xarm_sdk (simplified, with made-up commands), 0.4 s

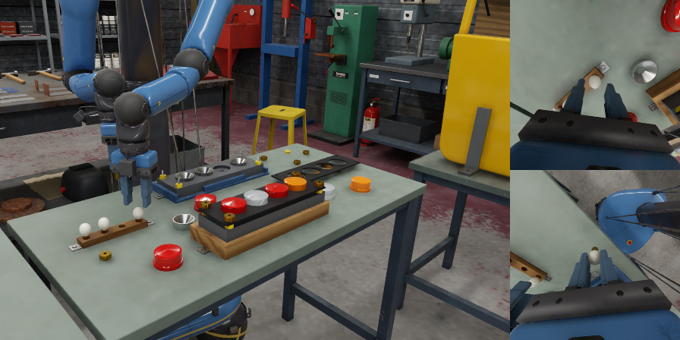R 242 -209 97, 0 0 -100, -91 41 0, 21. L 450 -220 73, 0 0 -100, 70 72 0, 38. Base. Camera 1415 -510 525, -79 51 -35, 53 85 3
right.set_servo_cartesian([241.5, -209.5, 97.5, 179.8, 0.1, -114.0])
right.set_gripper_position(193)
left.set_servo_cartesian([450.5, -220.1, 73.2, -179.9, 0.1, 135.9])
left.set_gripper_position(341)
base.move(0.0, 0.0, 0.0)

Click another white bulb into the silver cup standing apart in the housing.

right.set_servo_cartesian([241.6, -209.4, 97.5, 179.8, 0.1, -114.0])
right.set_gripper_position(109)
left.set_servo_cartesian([450.2, -220.8, 52.9, -179.9, 0.1, 135.9])
base.move(0.0, -0.1, 0.0)
